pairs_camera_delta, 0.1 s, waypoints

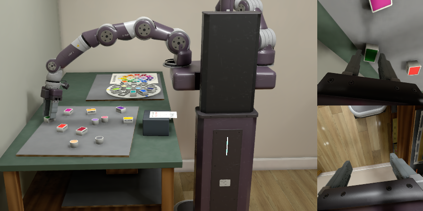R 295 -135 2139, 0 95 32, -100 2 -4, 94. L -495 41 1735, -15 98 15, 77 21 -61, 42. Base. Camera 637, 0 -95 -32

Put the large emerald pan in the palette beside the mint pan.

R: position x=+0 y=+0 z=+0 rotation rx=+0.0 ry=+0.0 rz=+0.1 | L: position x=+0 y=+6 z=+1 rotation rx=+0.0 ry=+0.0 rz=+0.1 | base forward=+0 left=+1 turn_left=+0.0
